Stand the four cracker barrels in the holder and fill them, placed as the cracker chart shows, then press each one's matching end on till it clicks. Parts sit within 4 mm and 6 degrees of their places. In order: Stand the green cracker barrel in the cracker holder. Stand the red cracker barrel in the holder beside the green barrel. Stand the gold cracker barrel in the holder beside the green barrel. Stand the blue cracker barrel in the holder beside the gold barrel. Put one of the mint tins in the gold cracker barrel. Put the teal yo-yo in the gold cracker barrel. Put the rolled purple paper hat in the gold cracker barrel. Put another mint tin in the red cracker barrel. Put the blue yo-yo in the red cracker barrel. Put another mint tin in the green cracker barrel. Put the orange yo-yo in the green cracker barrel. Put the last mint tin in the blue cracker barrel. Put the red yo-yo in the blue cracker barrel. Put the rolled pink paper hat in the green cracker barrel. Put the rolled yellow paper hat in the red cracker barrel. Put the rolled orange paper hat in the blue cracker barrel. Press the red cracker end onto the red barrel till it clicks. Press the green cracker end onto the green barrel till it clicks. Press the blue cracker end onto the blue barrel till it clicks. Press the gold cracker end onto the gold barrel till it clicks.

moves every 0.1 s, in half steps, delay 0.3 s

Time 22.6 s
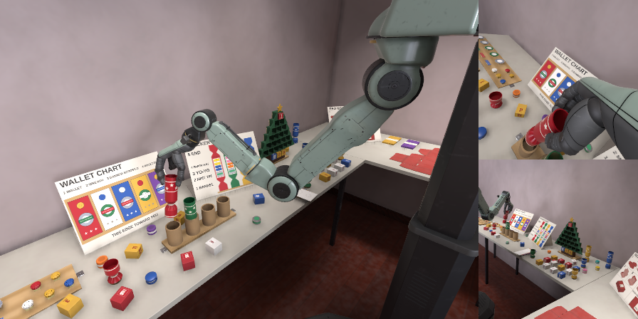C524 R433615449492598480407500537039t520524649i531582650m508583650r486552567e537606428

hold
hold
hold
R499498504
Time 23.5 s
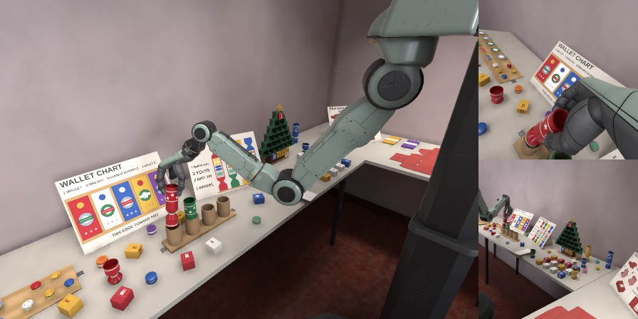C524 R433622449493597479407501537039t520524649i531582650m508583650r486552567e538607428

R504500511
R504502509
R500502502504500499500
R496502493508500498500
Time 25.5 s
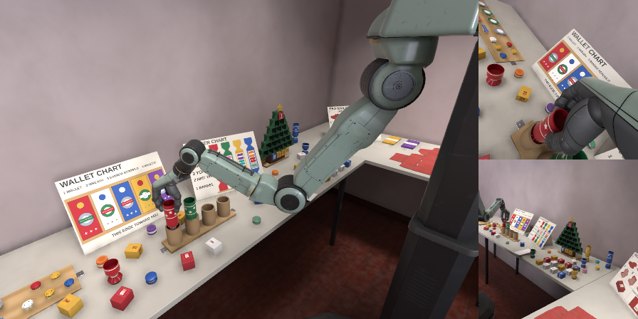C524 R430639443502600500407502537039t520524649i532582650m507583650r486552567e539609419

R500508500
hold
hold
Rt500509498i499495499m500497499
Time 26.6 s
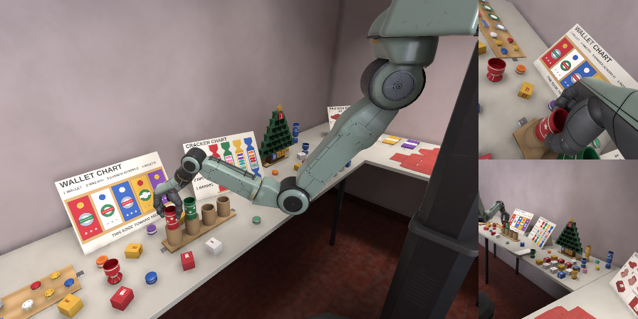C524 R430643443502600500407502537042t519522649i532583650m507584650r486552567e540610419

Rt500492500i499512500m500510500r501497507
Rm501509500r501497508
Rt500498500r500499507
Rt500501500r500500505
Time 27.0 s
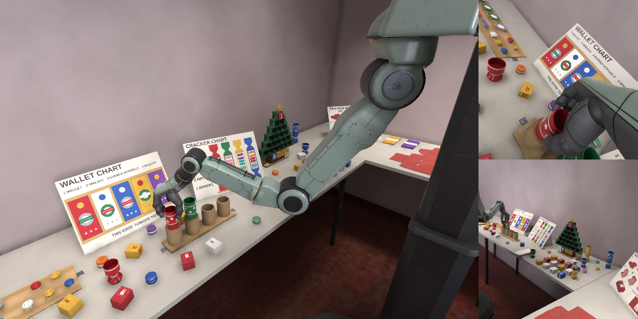C524 R430643443502600500407502537056t519517649i532592650m507592650r486550571e540610419

hold
Rr500500502
hold
hold
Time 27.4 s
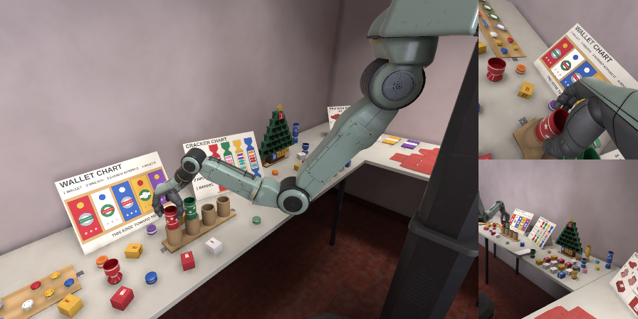C524 R430643443502600500407502537062t519515649i531596650m508597650r487549579e540610419

R500496500
R500474500
R500448502
R500422502
R501404504500498500500
R502394510500494500500
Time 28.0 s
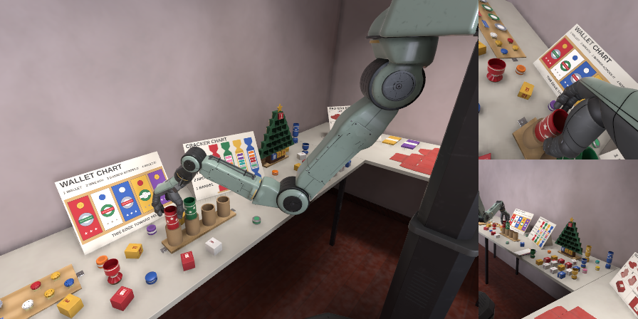C524 R430639443502600500407501537062t519515649i531596650m508597650r486549579e539609420

R502392520500488500500
R505398534500480498500
R508410549498474498500
R510432559498468500500
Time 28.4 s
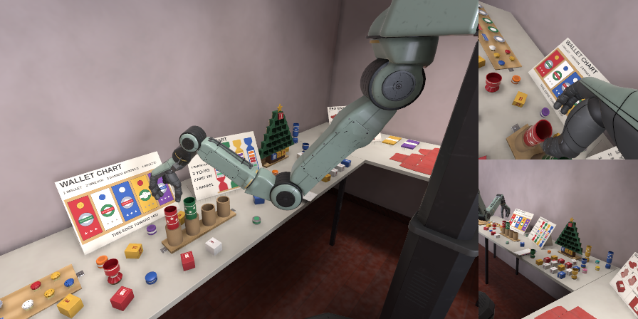C524 R431618445501600500406500534062t519516649i531596650m508597650r486549579e532604423

R511454565498464500500
R513474565500464500500
R513486556500468502500
R509496533498480500500
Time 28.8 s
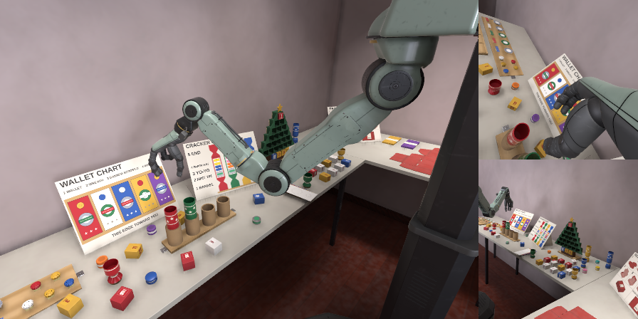C524 R433601456500600500401500513062t519516649i531596650m508597650r486549579e526596435

hold
R500500500500500500500
hold
hold
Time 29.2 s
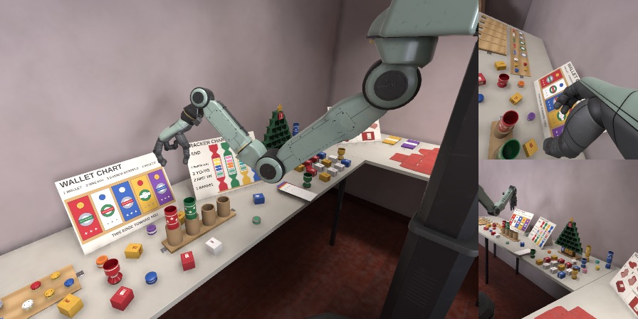C524 R435598466500600500400500494062t519516649i531596650m508597650r486549579e526593442

B499500497
B497500491
B495500484
B492500478
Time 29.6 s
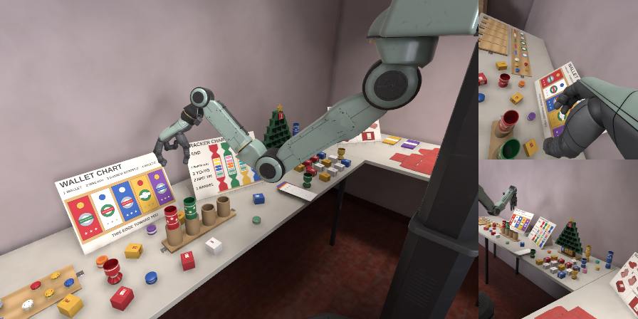C524 R435598466500600500400500494062t519516649i531596650m508597650r486549579e526593442

R502498502 B490500473
B489500467
B487500461
B485501456
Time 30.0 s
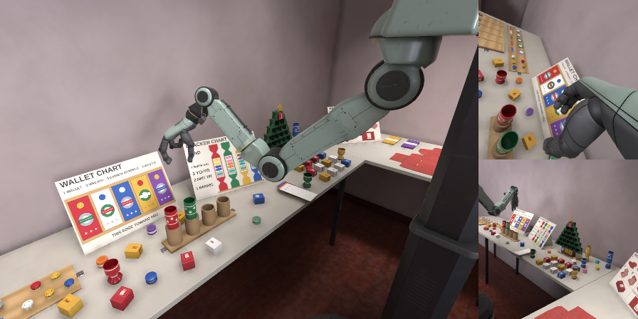C524 R441598473500600500400500499062t519516649i531596650m508597650r486549579e531593444

B483501451
R502498502 B482501448
B480501444
B479501440
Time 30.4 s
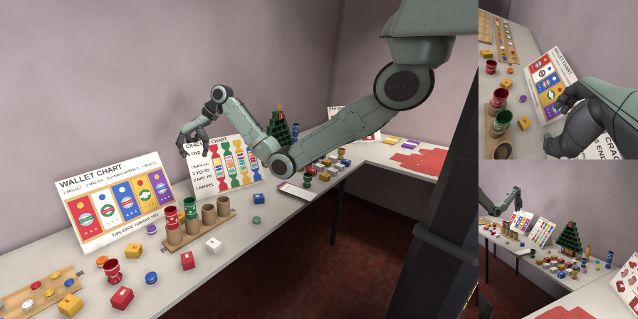C524 R456598488500600500401500512062t519516649i531596650m508597650r486549579e543593448

B478501437
B478501436
B477501434
R502500500 B476502432
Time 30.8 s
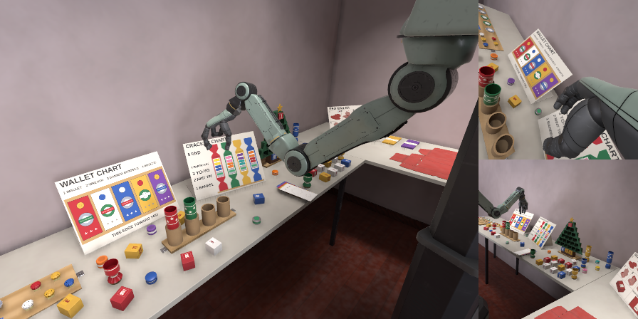C524 R481598506500600500404500529062t519516649i531596650m508597650r486549579e560593452

B476502431
B476502433
B477502434
B477502434
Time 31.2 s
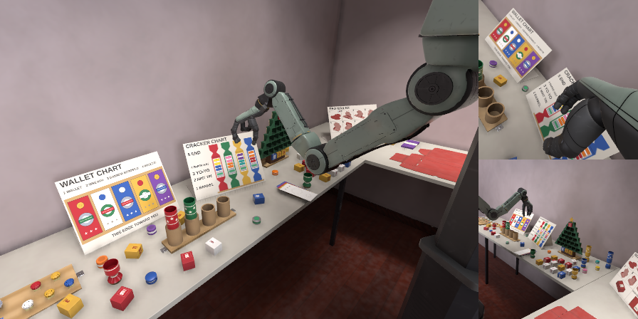C524 R513598521500600500413500548062t519516649i531596650m508597650r486549579e579593452

B478502437
B478501440
B479501442
R498500498 B481501444
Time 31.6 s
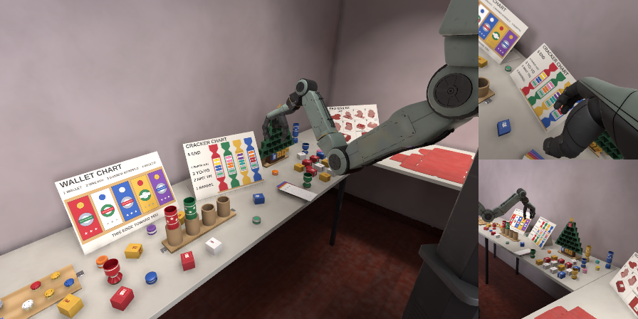C524 R548598529500600500424500565062t519516649i531596650m508597650r486549579e598593448

B482501448
B483501452
R498500500 B485501457
B487501462
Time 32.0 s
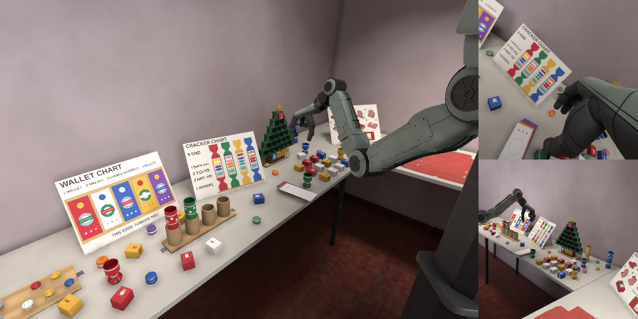C524 R578598530500600500437500578062t519516649i531596650m508597650r486549579e612593441

B489501468
B491501474
R498500500 B493501480
B495501486
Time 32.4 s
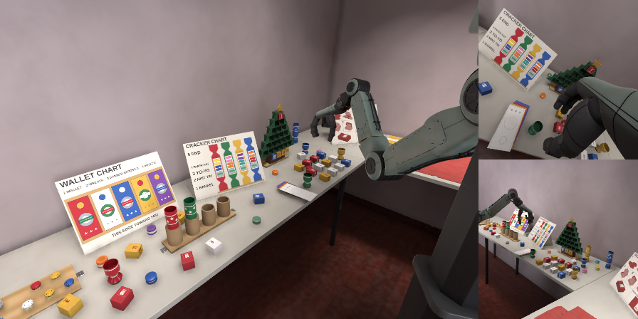C524 R599598527500600500448500585062t519516649i531596650m508597650r486549579e622593435

R496500501 B497501492
B500501497
B504501500
B510501502
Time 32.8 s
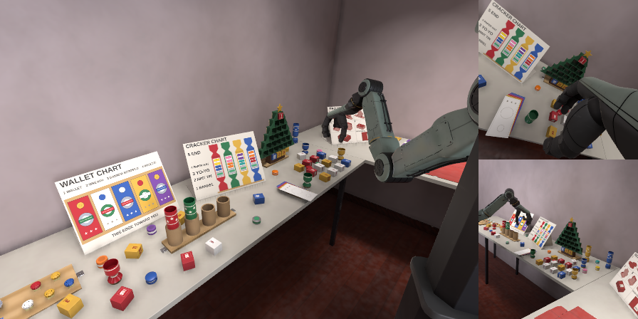C524 R608598525500600500452500588062t519516649i531596650m508597650r486549579e625593432

B515501503
B521501503
R502502502 B526501504
B531500504
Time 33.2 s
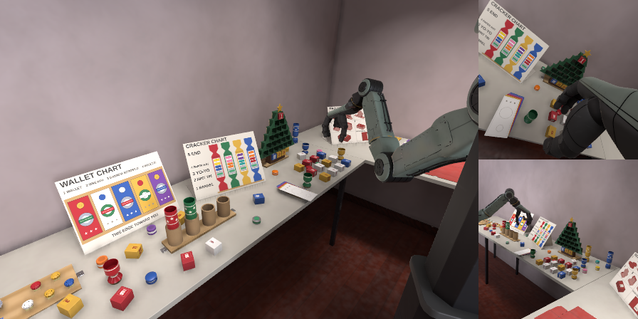C524 R607598527500600500451500587062t519516649i531596650m508597650r486549579e625593436

B535500505
B540500509
B544501511
B548500512
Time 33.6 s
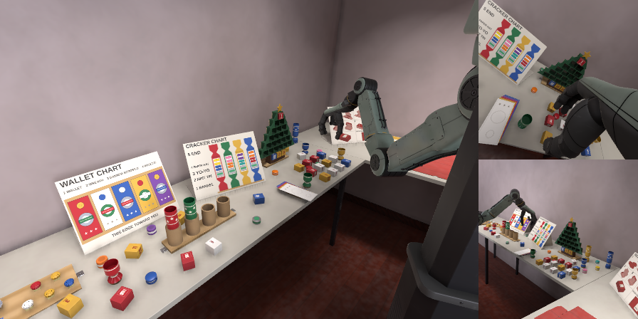C524 R607598539500600500450500586062t519516649i531596650m508597650r486549579e627593449

B552500512
B555500515
B558501517
B560501517
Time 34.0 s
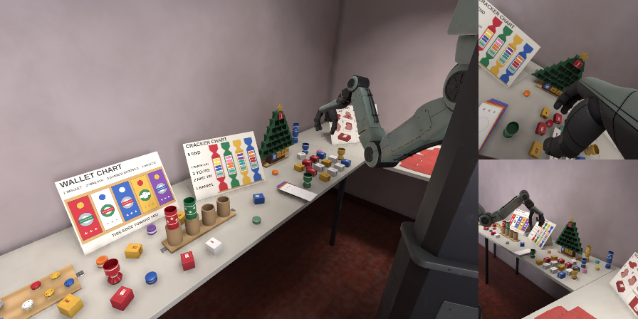C524 R606598557500600500446500584062t519516649i531596650m508597650r486549579e630593469

B562501517
B564501518
B564501518
B565501519
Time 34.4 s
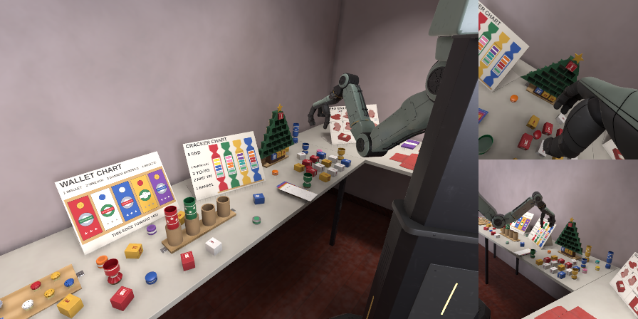C524 R603598581500600500441500581062t519516649i531596650m508597650r486549579e632593495

B565501519
B565501519
B564501519
B562501519
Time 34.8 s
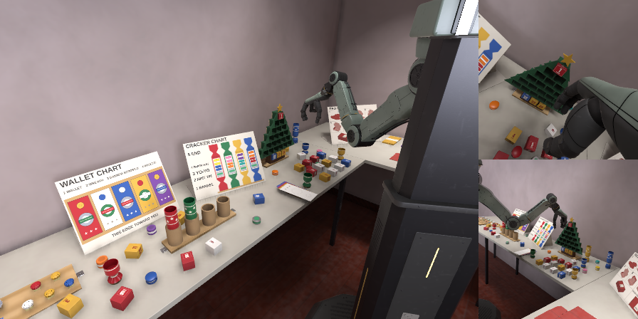C524 R599598607500600500437500577062t519516649i531596650m508597650r486549579e632593523

B560501518
B558501518
B555501517
B553500516
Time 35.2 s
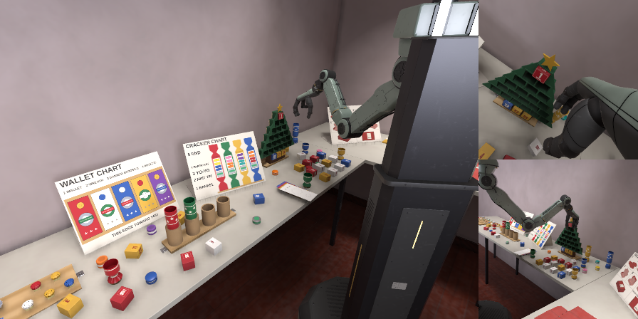C524 R593598632500600500432500574062t519516649i531596650m508597650r486549579e631593549

B549500514
B545500515
B541500514
B536500512
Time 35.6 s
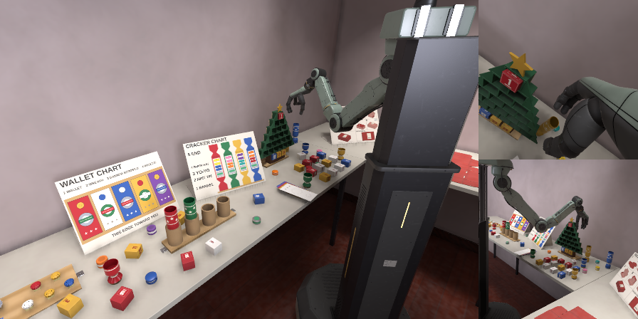C524 R587598653500600500429500570062t519516649i531596650m508597650r486549579e629593572

B531500511
B527500509
B521500507
B516500505
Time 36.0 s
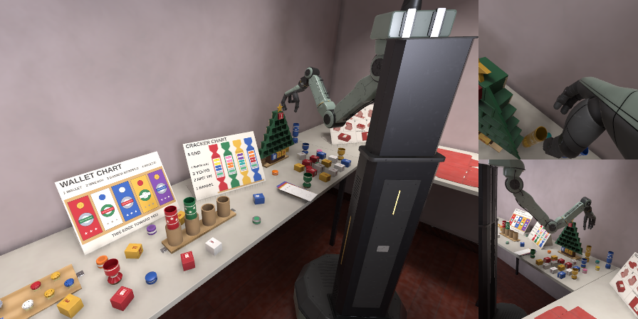C524 R581598668500600500426500567062t519516649i531596650m508597650r486549579e627593588

B510500504
B505500502
hold
hold
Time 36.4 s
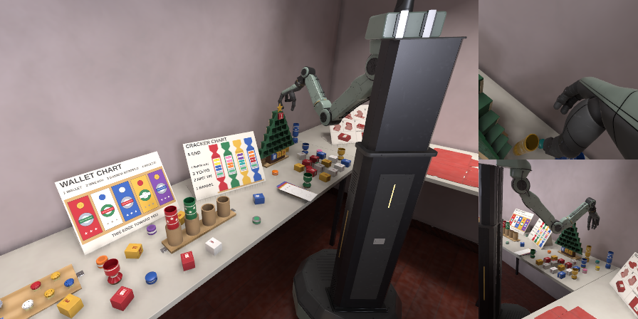C524 R578598676500600500425500566062t519516649i531596650m508597650r486549579e626593595

hold
hold
R507516503500506500500
R513532506500512500500
